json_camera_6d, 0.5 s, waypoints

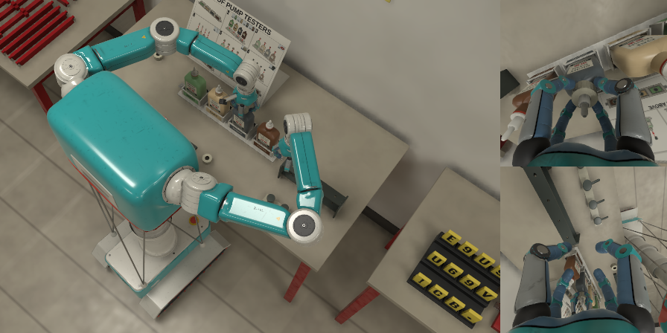R 124 -26 1692, -4 41 91, -97 -24 7, 50, tips 0 -32 123, 32 0 123, 0 32 123, -32 0 123. L -21 -209 1907, -5 42 91, -96 -26 7, 38, tips 0 29 124, 25 0 123, 0 -23 123, -26 0 123. Base. Camera 1796, 4 -42 -91
{"right": {"position": [0.124, -0.026, 1.692], "rotation": [-0.248, 0.879, -0.408, -0.968, -0.243, 0.066], "gripper": 0.050, "thumb": [0.000, -0.032, 0.123], "index": [0.032, 0.000, 0.123], "middle": [0.000, 0.032, 0.123], "ring": [-0.032, 0.000, 0.123]}, "left": {"position": [-0.021, -0.209, 1.907], "rotation": [-0.267, 0.870, -0.414, -0.962, -0.262, 0.070], "gripper": 0.038, "thumb": [0.000, 0.029, 0.124], "index": [0.025, 0.000, 0.123], "middle": [0.000, -0.023, 0.123], "ring": [-0.026, 0.000, 0.123]}, "base": [0.000, 0.000, 0.000]}

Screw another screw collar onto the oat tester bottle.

{"right": {"position": [0.125, -0.026, 1.691], "rotation": [-0.248, 0.879, -0.408, -0.968, -0.243, 0.066], "gripper": 0.050, "thumb": [0.000, -0.032, 0.123], "index": [0.032, 0.000, 0.123], "middle": [0.000, 0.032, 0.123], "ring": [-0.033, 0.000, 0.123]}, "left": {"position": [-0.021, -0.212, 1.902], "rotation": [-0.268, 0.870, -0.414, -0.962, -0.263, 0.071], "gripper": 0.051, "thumb": [0.000, 0.032, 0.124], "index": [0.032, 0.000, 0.123], "middle": [0.000, -0.032, 0.123], "ring": [-0.032, 0.000, 0.123]}, "base": [0.000, 0.000, 0.000]}
